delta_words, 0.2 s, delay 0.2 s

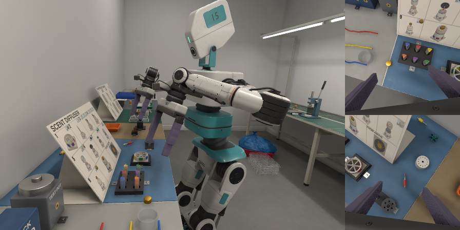R -193 275 1093, -31 93 -22, -58 0 82, 100. L -44 276 671, -32 93 -18, -49 0 87, 128. Base. Camera 449, 1 24 97, 100 -5 0

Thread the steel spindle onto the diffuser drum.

R right 1 up 1 away 1 tipaway 0 L right 1 up 1 tipaway 0 B522500500
